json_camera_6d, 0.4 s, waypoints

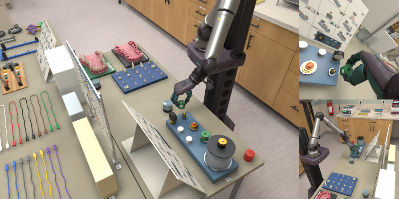R 157 18 1161, -1 72 69, -98 13 -15, 26, tips 15 25 124, 24 65 125, 6 66 125, -10 43 56, -22 42 51. Base. Camera 923, -5 -74 -67
{"arm": {"position": [0.157, 0.018, 1.161], "rotation": [0.203, 0.680, -0.705, -0.979, 0.134, -0.153], "gripper": 0.026, "thumb": [0.015, 0.025, 0.124], "index": [0.024, 0.065, 0.125], "middle": [0.006, 0.066, 0.125], "ring": [-0.010, 0.043, 0.056], "little": [-0.022, 0.042, 0.051]}, "base": [0.000, 0.000, 0.000]}

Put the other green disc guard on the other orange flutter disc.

{"arm": {"position": [0.206, 0.077, 1.093], "rotation": [0.416, 0.641, -0.645, -0.909, 0.275, -0.312], "gripper": 0.011, "thumb": [0.016, 0.035, 0.122], "index": [0.023, 0.060, 0.123], "middle": [0.006, 0.060, 0.123], "ring": [-0.010, 0.042, 0.056], "little": [-0.022, 0.042, 0.051]}, "base": [0.000, 0.000, 0.000]}
